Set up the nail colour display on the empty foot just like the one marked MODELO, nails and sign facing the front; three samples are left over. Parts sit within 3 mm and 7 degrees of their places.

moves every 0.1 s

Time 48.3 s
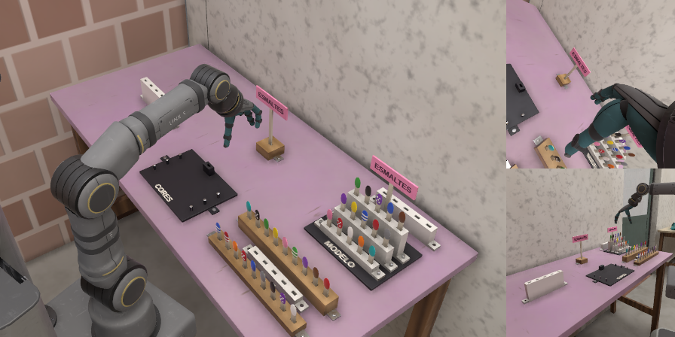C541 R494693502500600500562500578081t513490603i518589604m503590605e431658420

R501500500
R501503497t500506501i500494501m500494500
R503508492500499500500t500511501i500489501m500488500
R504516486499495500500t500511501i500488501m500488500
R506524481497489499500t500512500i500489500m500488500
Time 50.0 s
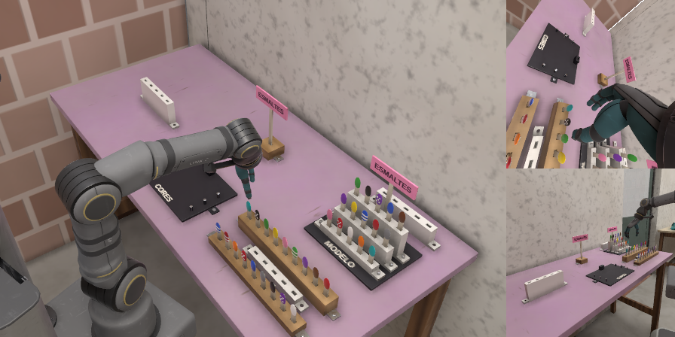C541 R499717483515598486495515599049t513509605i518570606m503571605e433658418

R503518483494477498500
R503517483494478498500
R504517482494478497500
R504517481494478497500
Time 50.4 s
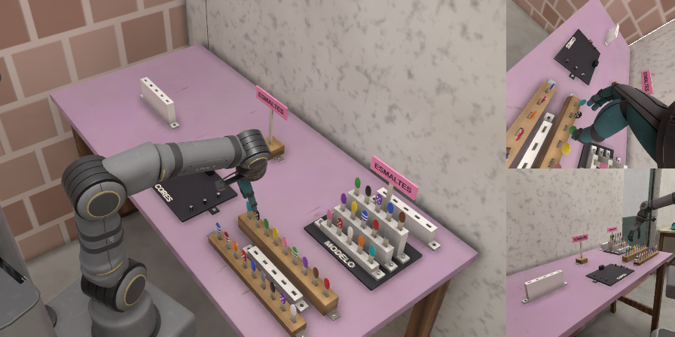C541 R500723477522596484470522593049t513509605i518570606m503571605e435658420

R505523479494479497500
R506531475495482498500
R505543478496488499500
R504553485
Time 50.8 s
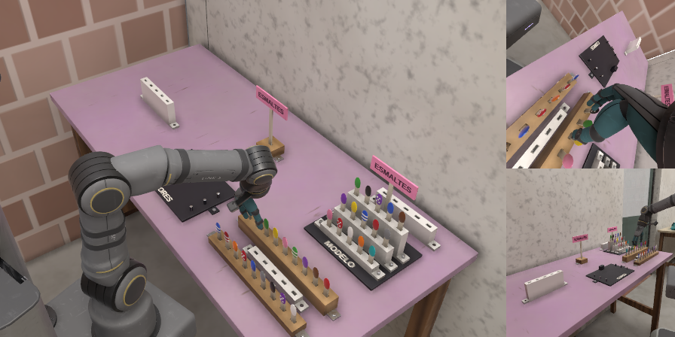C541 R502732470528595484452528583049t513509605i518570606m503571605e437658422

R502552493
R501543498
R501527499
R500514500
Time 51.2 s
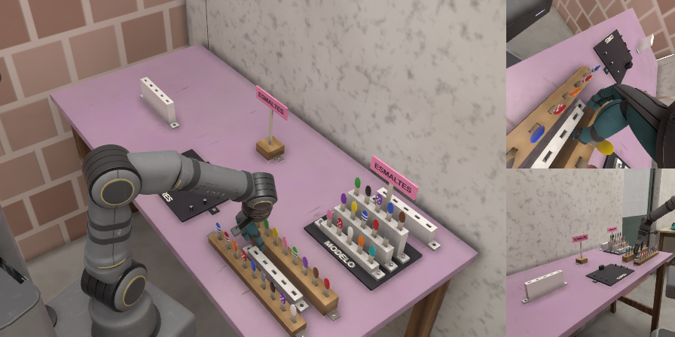C541 R502747468528595484451528582049t513509605i518570606m503571605e441659428

hold
hold
hold
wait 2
R500507501500497499500
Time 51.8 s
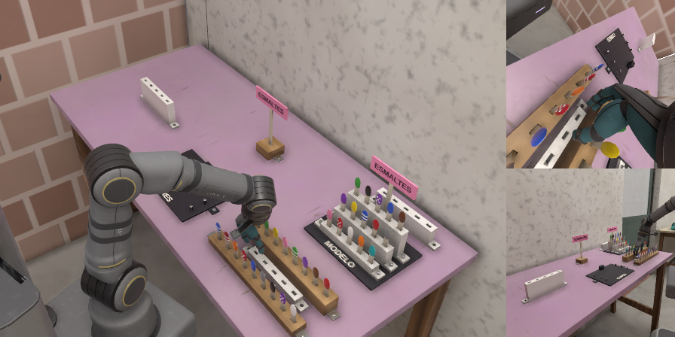C541 R502748468528595484451529582049t513509605i518570606m503571605e441659428

R500513501500496499500
R500517501
R501515500500498500500
R503510497
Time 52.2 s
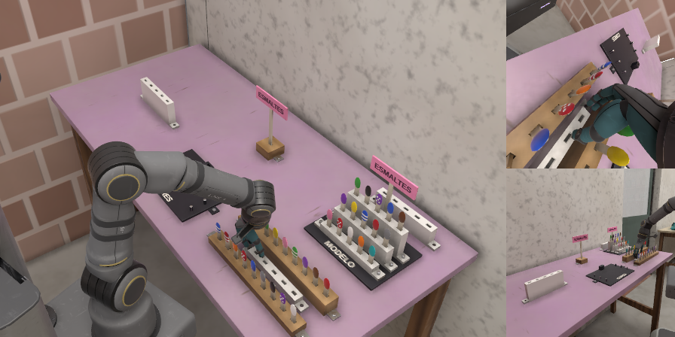C541 R502753468529594485448529580049t513509605i518570606m503571605e443659431

R505505494
R508502489
R512500484
R517500477
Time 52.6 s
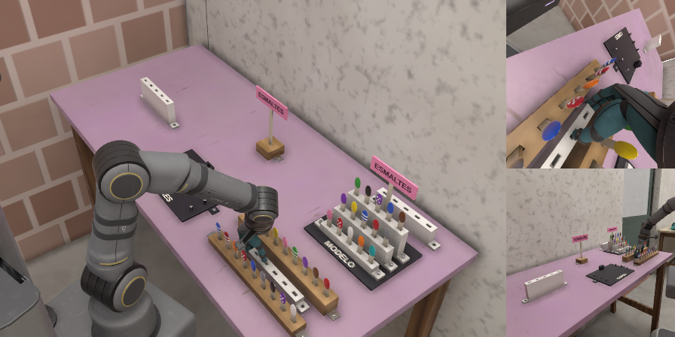C541 R504754465529594485448529580050t513509605i518571606m503571605e444660432

R522500471
R526500466
R528500463
R529500462
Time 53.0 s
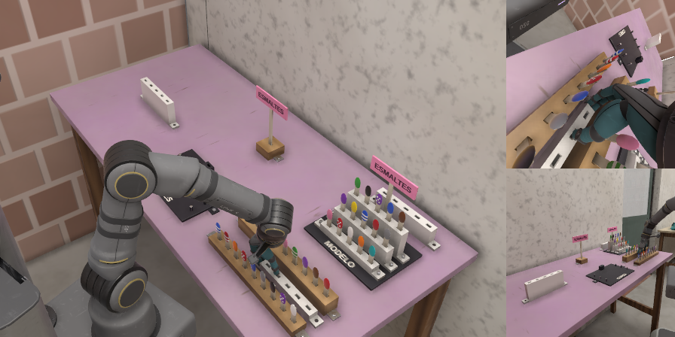C541 R511754455529595485448529580050t513509605i518571606m503571605e448661433

R528500461
R528500461
R528500461
R528500463
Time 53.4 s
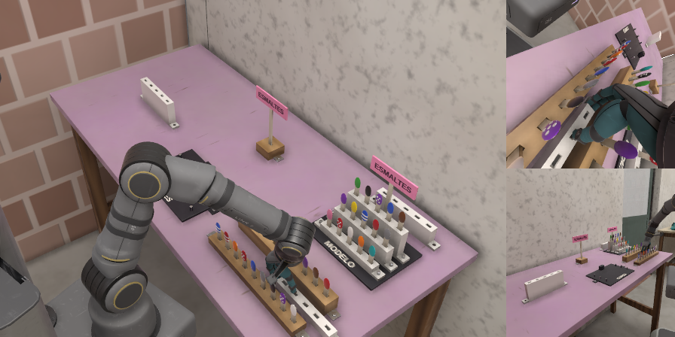C541 R520754442529595485448528580050t513509605i518571606m503571605e455663435

R526500466
R522500471e521511504
R517499477
R510496487
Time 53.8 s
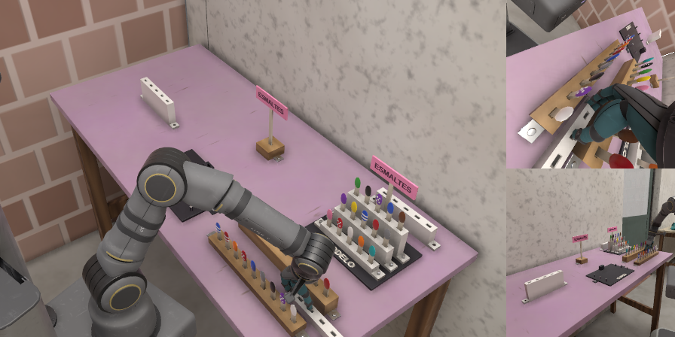C541 R528754432529595485448528580050t513509605i518571606m503571605e463667436

R504491495t500502500i500499500m500497500
R501484499t500504500i500496500m500495500
R499478499m500495500
R498471493501504500500t500503500i500496500m500495500
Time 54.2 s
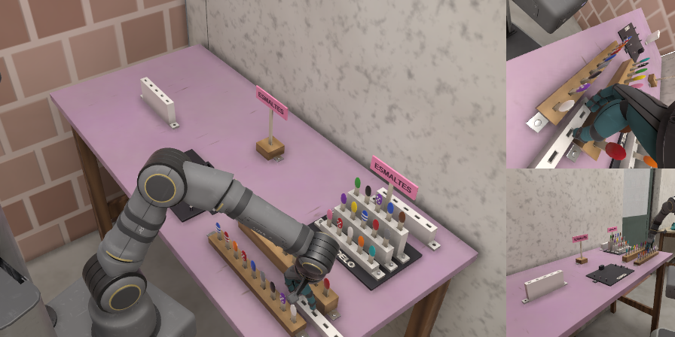C541 R529750431529595485448529580043t513512605i518568606m503567605e462666435

R496467487502508501500t500504500i500495500m500496500
R497471484503514501500t500500499i500499500m500499500
R498480484504519502500t500510498i500493499m500497499
R501488488505522502500t499502500i500498500m500499500
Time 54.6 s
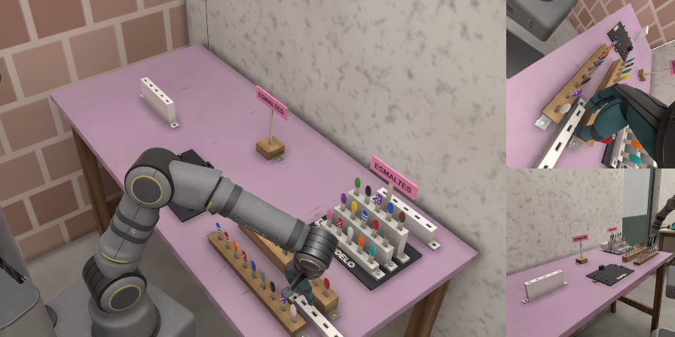C541 R528741426527595484458526587036t513515604i518564606m504563605e458664432

R502493489506524502500t500508499i500493499m500497499
R503494491506524502500t500498500i500501500m500501500
R503496492506524502500t500498500m500501500
R503496493505523502500
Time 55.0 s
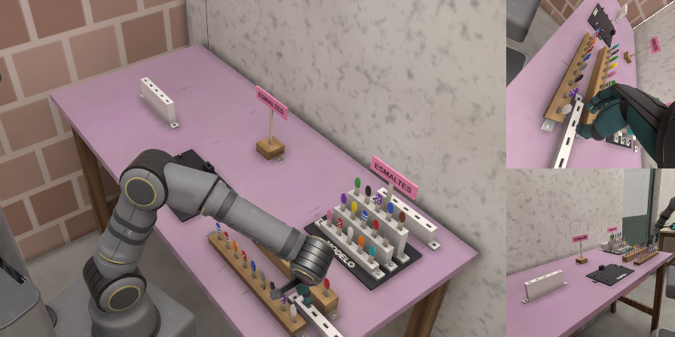C541 R528739423520597484482519596031t513518604i518561605m504562605e456663430

R503497493505523502500
R503497494505522502500
R504498495505521502500
R504498496504520501500
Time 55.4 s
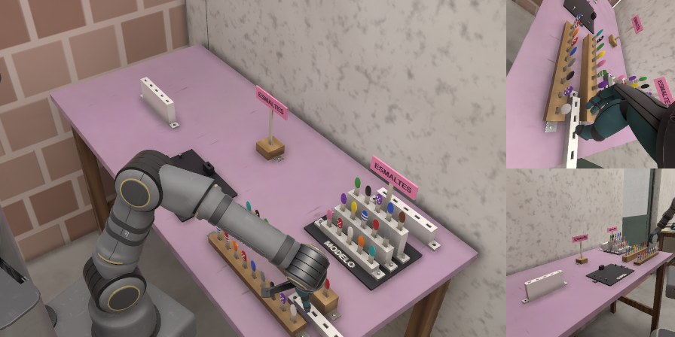C541 R529738421514598486507514599033t513517604i518562605m504563605e455662429

R505498495504520501500
R505498496504519501500
R505499496505519501500
R505499496505519502500
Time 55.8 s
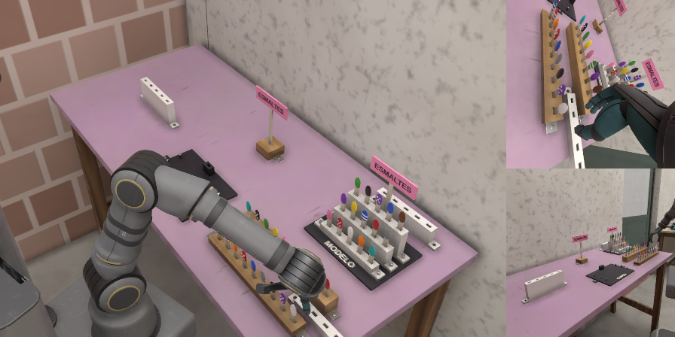C541 R530737419510599488528509596034t513517604i518562605m504563605e453662428

R505499496504519502500
R505500496504519502500
R506500497504518501500
R506501497504519501500
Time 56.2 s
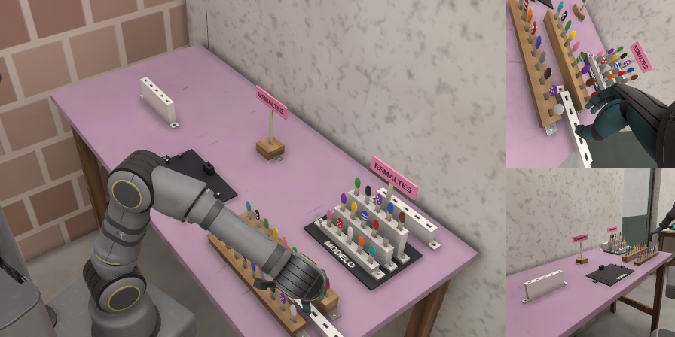C541 R531737418506599490545506589034t513517604i518562605m504563605e452661427

R507501497504519501500e498499502
R507502498504519501500
R508503498504519501500
R509505498504519501500
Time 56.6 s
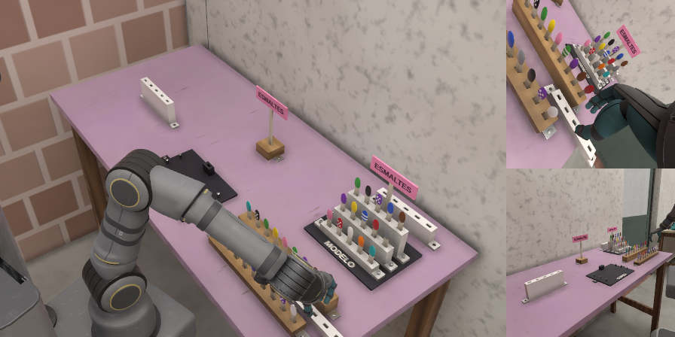C541 R534738417503600495565502576034t513517604i518562605m504563605e452661428

R511508498505519502500
R515521499504517502500
R517533500503514501500
R515538500
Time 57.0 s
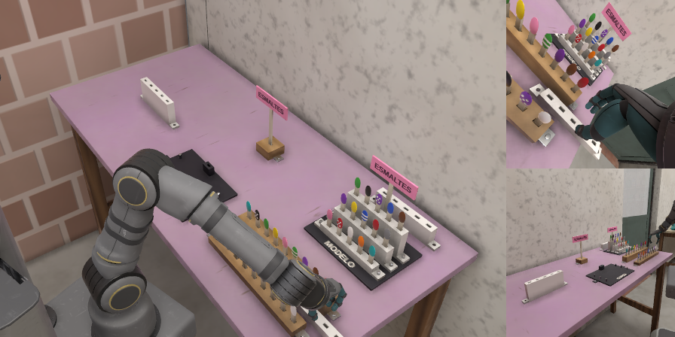C541 R538743417500600499579501562034t513517604i518562605m504563605e456663430

R509533500
R504521500
hold
hold
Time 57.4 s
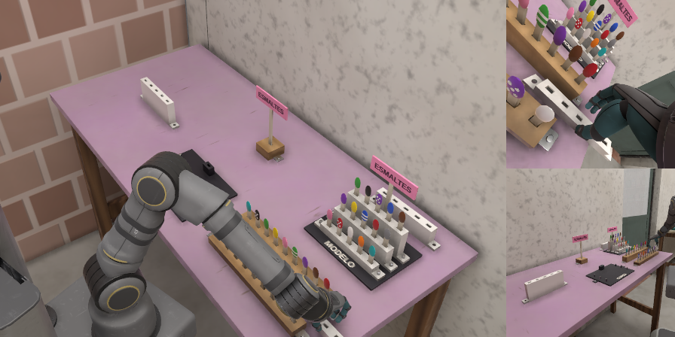C541 R540752417500600500581500559034t513517604i518562605m504563605e461665432

hold
hold
R500505501
R500511501t500502500i500497500m500498500
R499516502t500504500i500495500m500496500
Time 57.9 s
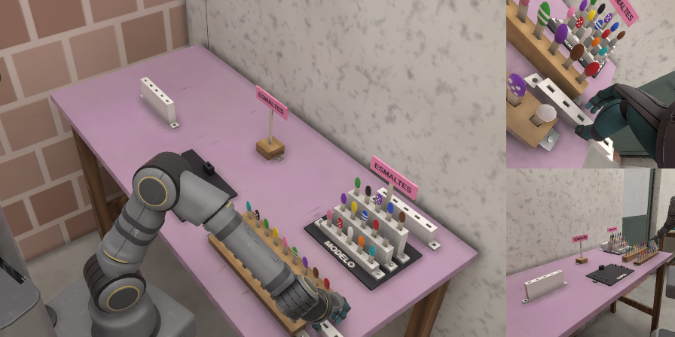C541 R540753417500600500581500559033t513517604i518562605m504563605e462666432

R499517502t500504500i500495500m500496500
R499512502t500504500i500495500m500496500
R500507501t500503500i500495500m500496500
Rt500503500i500495500m500496500
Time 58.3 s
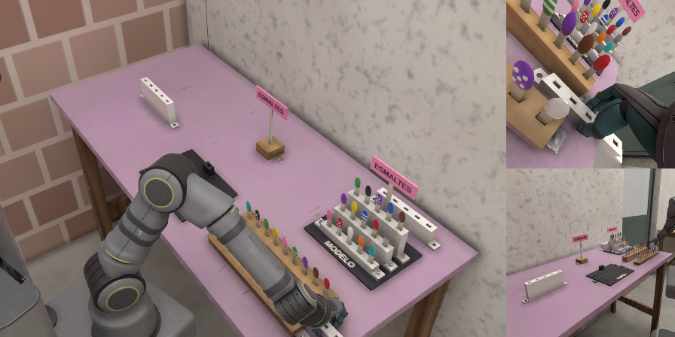C541 R540758418500600500581500559023t513521604i518556605m504557605e464667432

Rt500498500i500500499m500496500
Ri500501499m500496500
R500499500t500503499i500496499m500501500
R500492500t501510498i500493499m500500499
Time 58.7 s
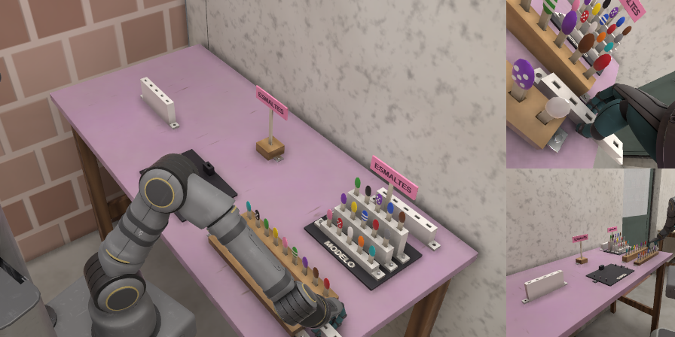C541 R540758418500600500581500559023t513520604i518555605m504555605e464667432

R500481501t501515497i500490498m500498499
R499463504t501514497m500496499
R498447508
R494437517501500500500i499490497
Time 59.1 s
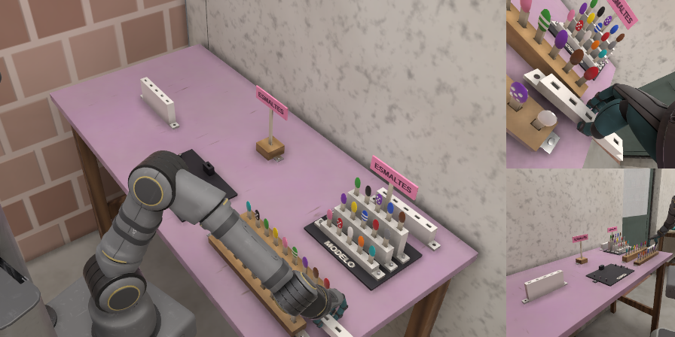C541 R539749418500600499581500559020t513522604i518554605m504555605e458664431

R489437526
R482446539
R476458549500500501500
R470473558
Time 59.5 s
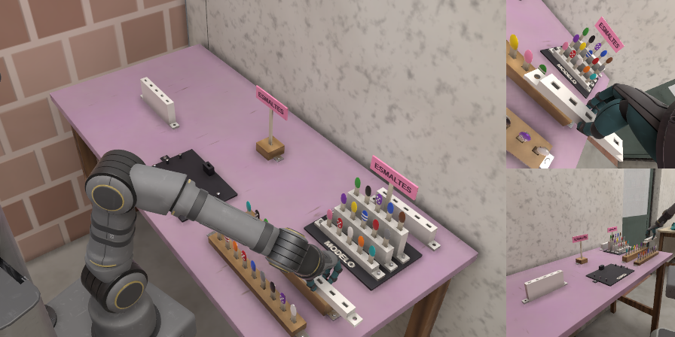C541 R535730429500600500581500559020t513522604i518554605m503555605e442659423

R466484561
R463493563
R461498562
R459503562
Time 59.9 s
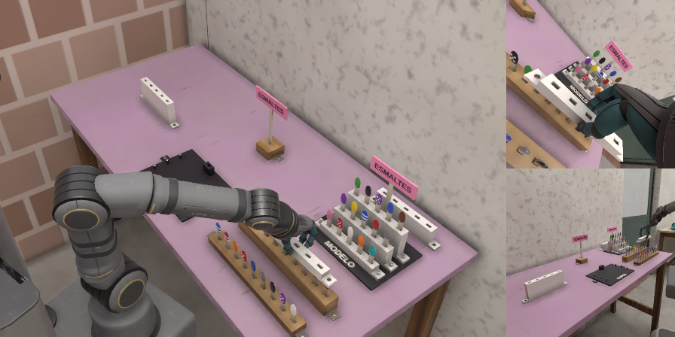C541 R523727449500600500581500559020t513522604i518554605m503555605e430659413

R458506560
R457509559
R456510558
R455511557
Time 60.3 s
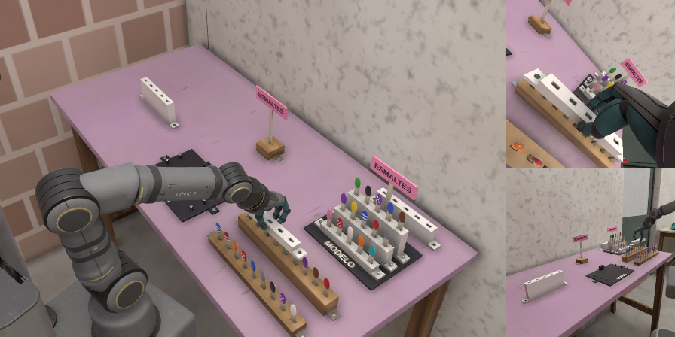C541 R509729468500600499581500559020t513522604i518554605m503555605e425659413

R453511557
R452511556
R451511555
R450511553
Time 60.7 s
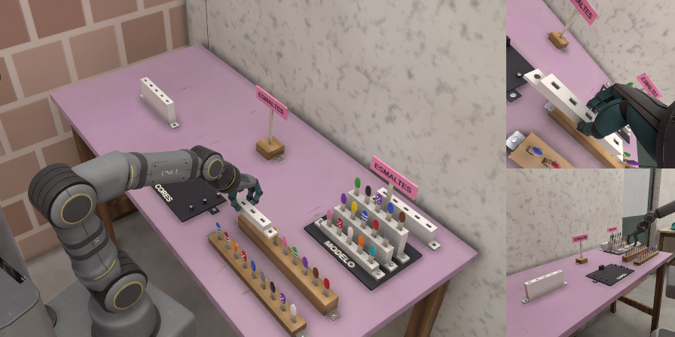C541 R494733487500600499581500559020t513522604i518554605m503555605e423659416

R450511552
R449511552
R447510551
R446509550
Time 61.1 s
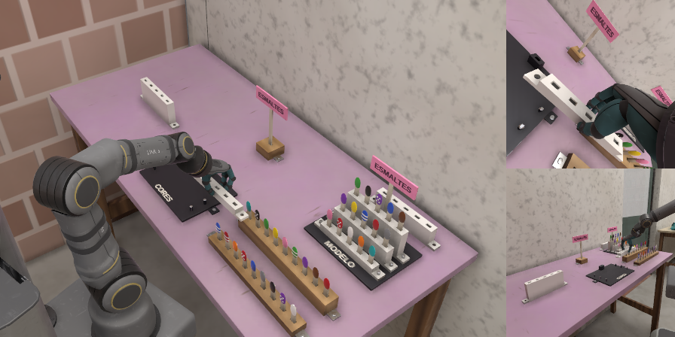C541 R477736503500600499581500559020t513522604i518554605m503555605e424658422

R444509548
R444509546
R443511544
R447516539
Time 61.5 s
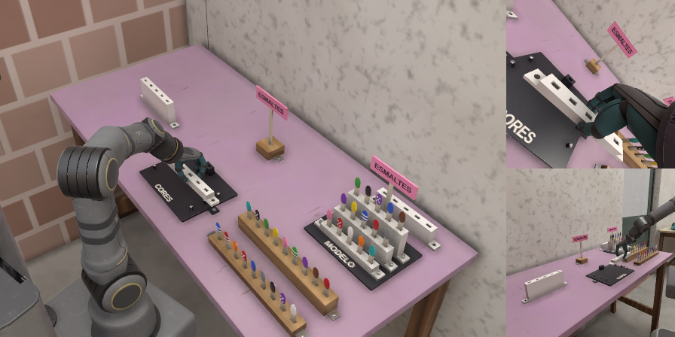C541 R459739519500600499581500559020t513522604i518554605m503555605e432658431

R453522533
R468526521t503513497i499490497
R482526511
R494519503
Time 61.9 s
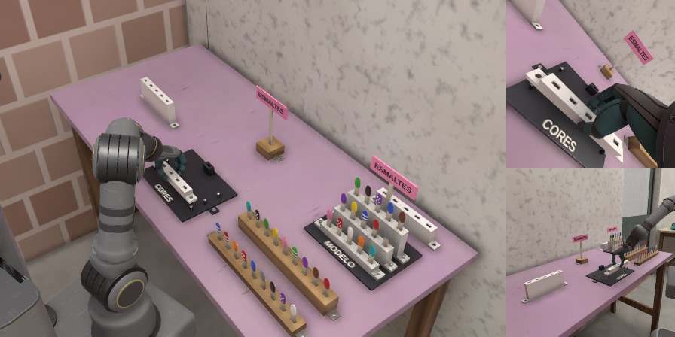C541 R446747527500600500581500559020t514522604i518554605m503555605e441662443

hold
hold
R501500500
hold
Rt500512497
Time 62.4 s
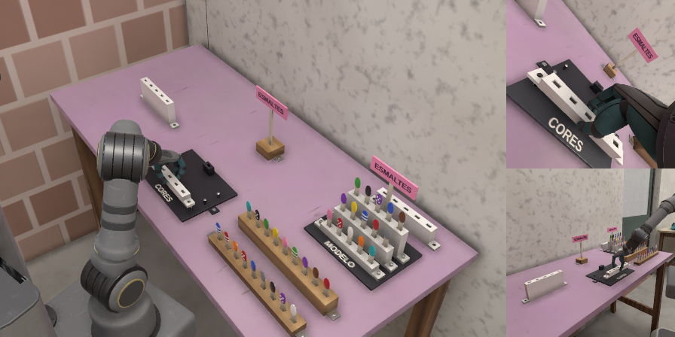C541 R446750527500600500581500559020t514522604i518554605m503555605e442662444

hold
hold
R502499500
R502499500500501500500
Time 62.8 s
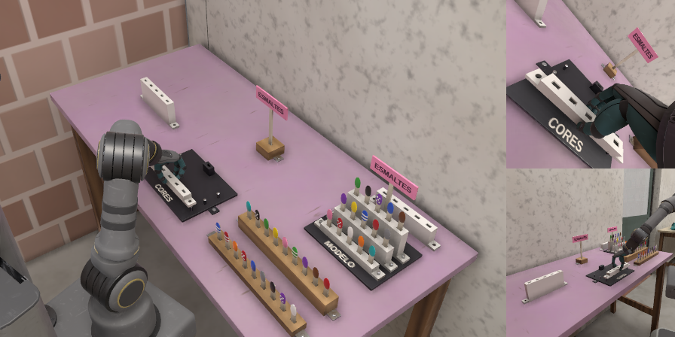C541 R446750528500600500581500559020t513522604i518554605m503555605e442662444

hold
hold
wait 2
R502500500
R502502500501501499500
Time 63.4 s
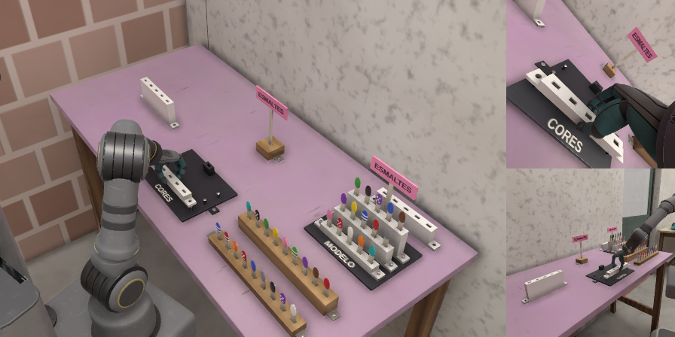C541 R446749528500600500581500558020t513522604i518554605m503555605e443662444

R503504500
R502506500
R501506500
R501507500
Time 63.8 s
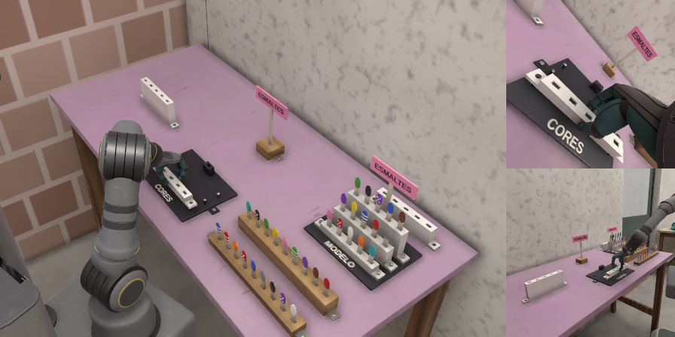C541 R447751528501600501582499558020t513522604i518554605m503555605e443663445

R500507500
R501507500
R501507500
R501507500
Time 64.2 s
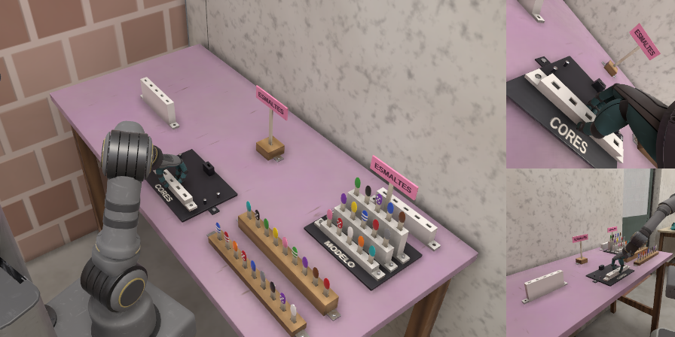C541 R447754528501600501582499557020t513522604i518554605m503555605e444663447

R501507500
R501506500
hold
hold
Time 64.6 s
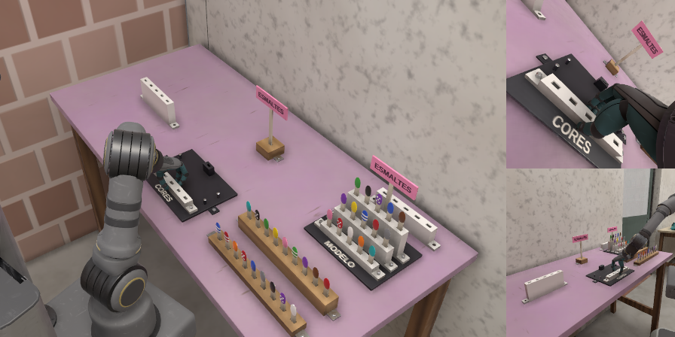C541 R447756528501600501582499557020t513522604i517553605m503555605e444664448

hold
R501499500t501509498i500493498m500498499
R501498500t500503500i500498500m500499500
Rt500499500i500501500m500501500
Rt500499500i500501500m500502500
Rt500498500i500502500m500502500
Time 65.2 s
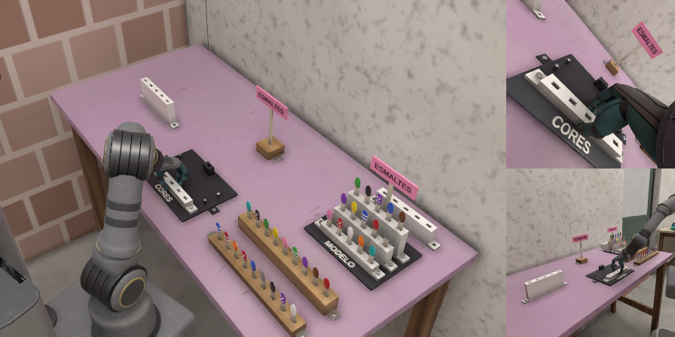C541 R447755528501600501582499558023t513520605i518555606m503556605e444664448

Rt500498500i500503500m500503500
Rt500495500i500507500m500506500
R501499500t500496500
R501494500t500498500
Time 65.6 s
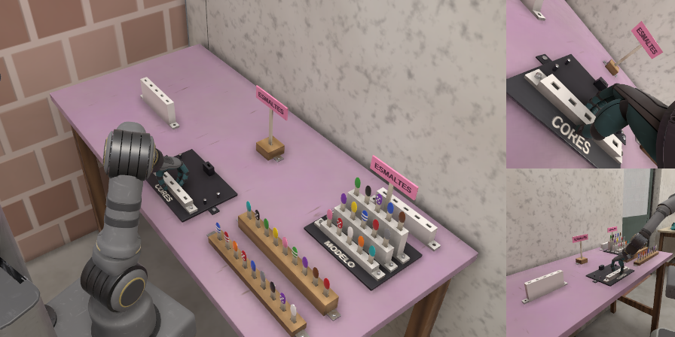C541 R447755528501600501582499558032t513516605i518561606m503561605e444664448

R501488500
R501477500m500501500
R501468500
R501468500
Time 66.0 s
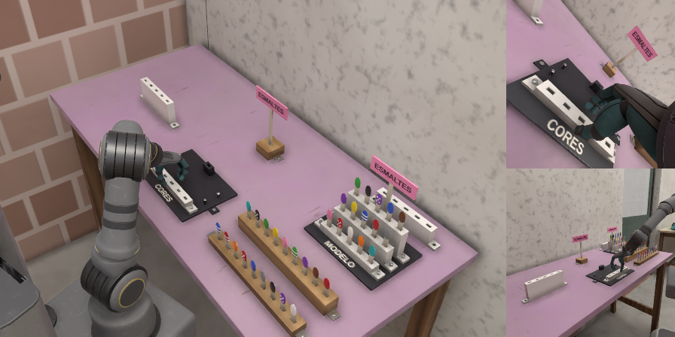C541 R447750528501600501582499557034t513516605i518562606m503563605e442662445

R500474499
R501485499
hold
hold
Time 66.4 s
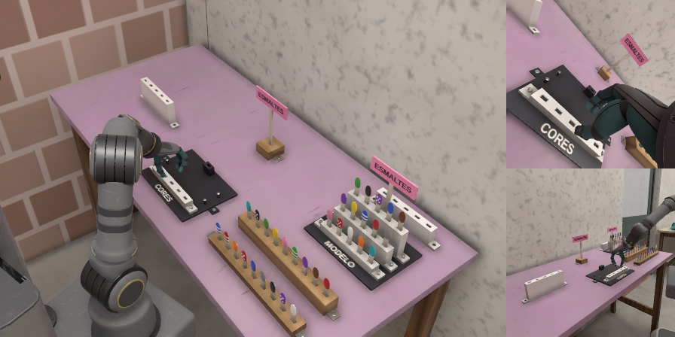C541 R447743528501600501582499557034t513516605i518562606m503563605e440661441

hold
hold
B502502495
B507507482
B514515464
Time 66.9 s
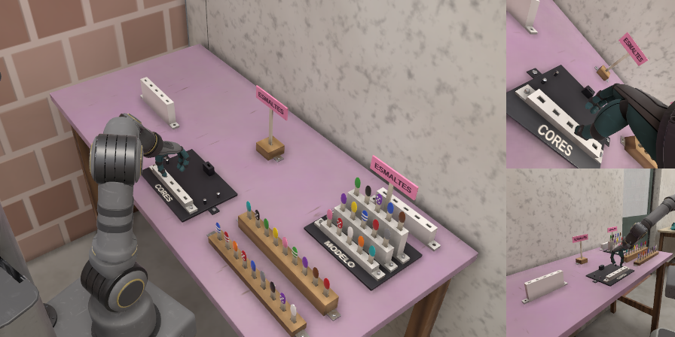C541 R449743528501600501583498556034t513516605i518562606m503563605e440661442

B520522447
B524526437
B525526434
B524524438
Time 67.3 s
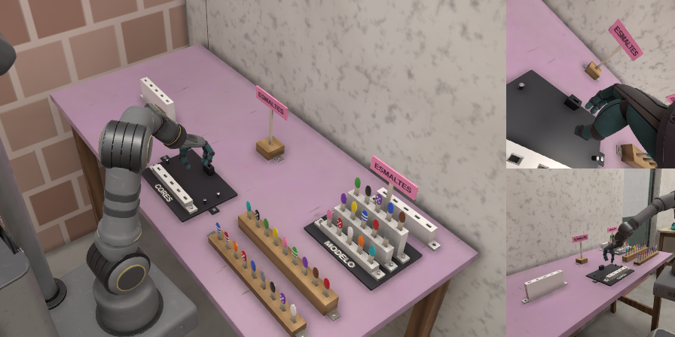C541 R466743536501600501591499542034t513516605i518562606m503563605e443661452

B519520450
B512513468
hold
hold
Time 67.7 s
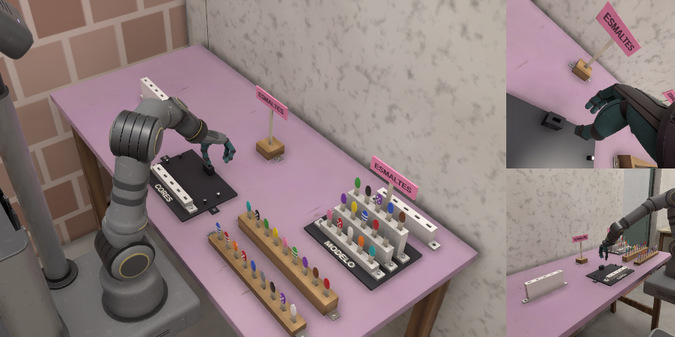C541 R477743539501600501595499533034t513516605i518562606m503563605e446661457

hold
hold
hold
hold
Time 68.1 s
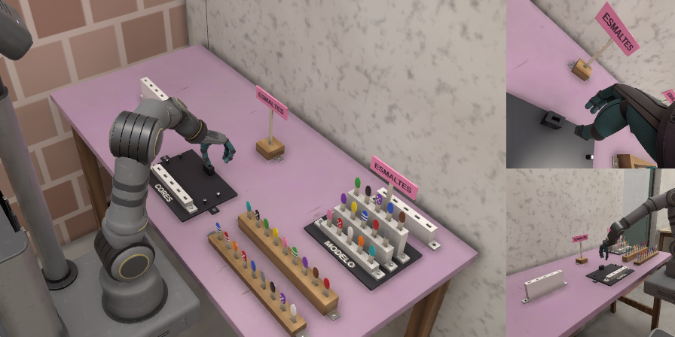C541 R477743539501600501594499533034t513516605i518562606m503563605e446661457

R509498497
R519497495
R538496491498499499500
R553497488496498497500
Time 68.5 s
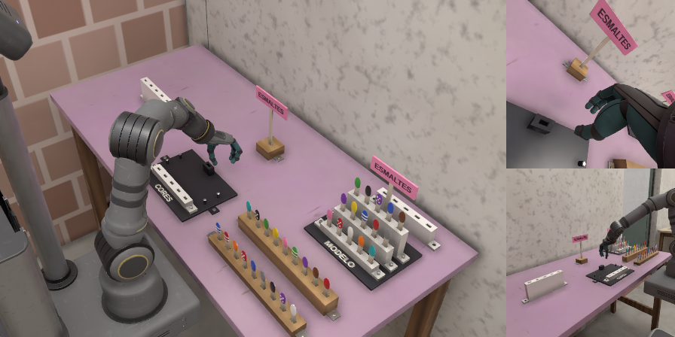C541 R484742537502600500594499533034t513516605i518562606m503563605e447661456

R565498486492497495500
R570499485489495493500
R571500484486494491500
R572500484484493489500
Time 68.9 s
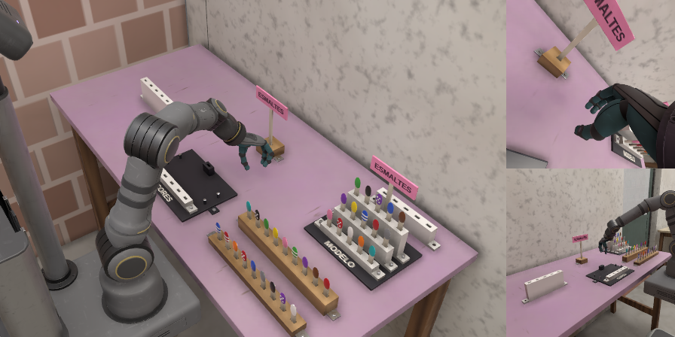C541 R506742532509599488592496539034t513516605i518562606m503563605e454663457

R571500484482493488500
R571500484482492488500
R571501483482492488500
R570501483482492487500
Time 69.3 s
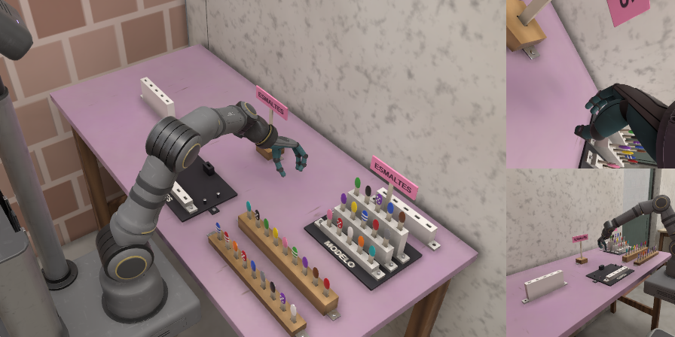C541 R529742526524592470588493548034t513516605i518562606m503563605e463668460

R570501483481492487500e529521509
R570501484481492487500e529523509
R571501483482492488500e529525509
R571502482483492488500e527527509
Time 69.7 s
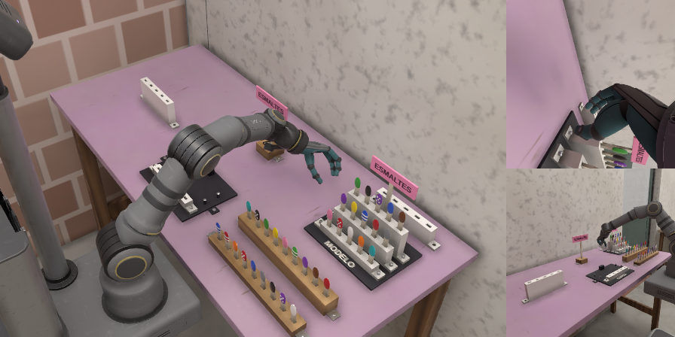C541 R553742520538580454582493557034t513516605i518562606m503563605e472675464

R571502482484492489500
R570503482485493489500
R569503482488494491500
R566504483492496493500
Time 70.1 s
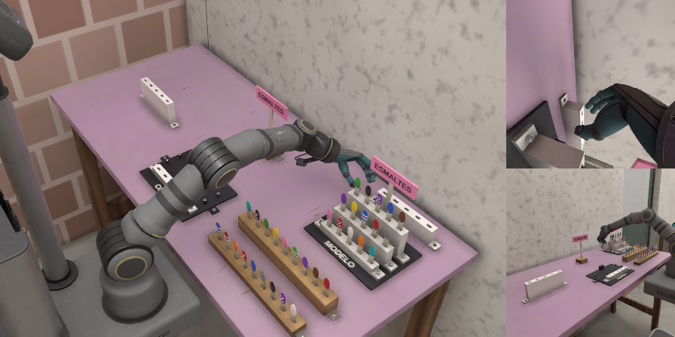C541 R576743514550567445577495563034t513516605i518562606m503563605e481685466

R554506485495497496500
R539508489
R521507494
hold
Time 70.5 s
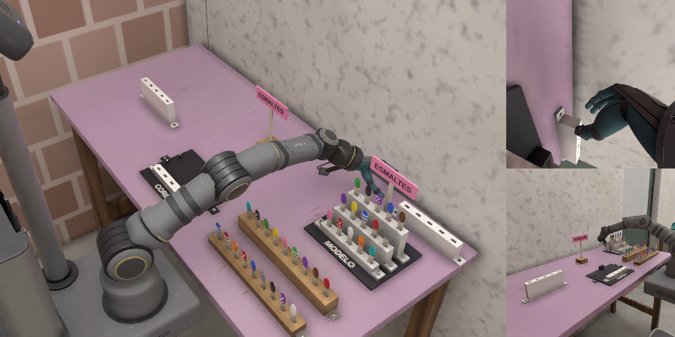C541 R588745510552564444576495565034t513516605i518562606m503563605e487695468

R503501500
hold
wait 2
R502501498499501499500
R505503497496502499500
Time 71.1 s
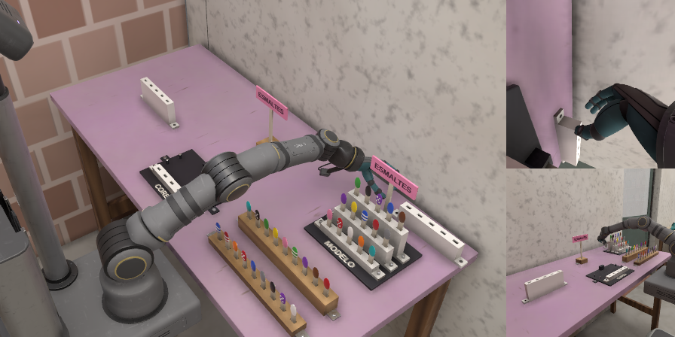C541 R588745510553564444576495565034t513516605i518562606m503563605e487696468

R509506495493504498500
R512508494490505497500
R513509492489505496500
R513509492489505495500
